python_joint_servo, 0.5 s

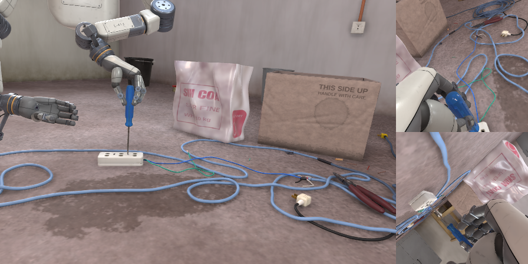R joints 26 20 -79 31 -4 66 -73, 391 -26 122, 74 67 3, -64 72 -28, 50, tips 15 14 124, 21 79 125, 4 79 125, -12 80 122, -27 82 109. L joints 49 22 -90 86 23 -108 167, 431 163 190, 34 8 -94, 3 -100 -7, 11, tips 16 -34 124, 21 -59 126, 4 -61 124, -13 -52 122, -28 -55 109. Torso joints 15. Camera 1246 157 329, -93 25 -26, 24 97 7
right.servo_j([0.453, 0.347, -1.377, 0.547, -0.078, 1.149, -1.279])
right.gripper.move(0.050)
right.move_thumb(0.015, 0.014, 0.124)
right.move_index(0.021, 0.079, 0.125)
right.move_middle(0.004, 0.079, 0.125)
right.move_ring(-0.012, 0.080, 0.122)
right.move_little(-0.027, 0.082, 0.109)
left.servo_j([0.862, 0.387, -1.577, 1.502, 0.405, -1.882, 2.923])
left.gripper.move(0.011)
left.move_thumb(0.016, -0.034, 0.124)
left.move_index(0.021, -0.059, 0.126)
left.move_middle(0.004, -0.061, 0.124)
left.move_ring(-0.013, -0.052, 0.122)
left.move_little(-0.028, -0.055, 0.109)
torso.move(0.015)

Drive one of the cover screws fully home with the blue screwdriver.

right.servo_j([0.453, 0.343, -1.377, 0.538, -0.078, 1.154, -1.279])
right.move_thumb(0.015, 0.014, 0.125)
right.move_middle(0.004, 0.080, 0.125)
left.servo_j([1.021, 0.829, -1.933, 1.866, 0.013, -1.127, 2.431])
left.gripper.move(0.001)
left.move_thumb(0.018, -0.063, 0.110)
left.move_index(0.020, -0.043, 0.120)
left.move_middle(0.005, -0.045, 0.117)
left.move_little(-0.028, -0.056, 0.109)
